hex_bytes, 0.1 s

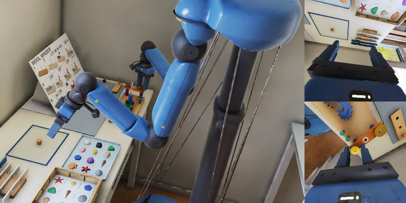R 93 975 1829, 0 100 0, -74 0 67, 35. L -223 824 1154, -42 90 9, -20 0 -98, 94. Base. Camera 1071, 8 50 86, 99 -15 0

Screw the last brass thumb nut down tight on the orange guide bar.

7F57FB7FD80080152FA1A800800800800800800000800800800
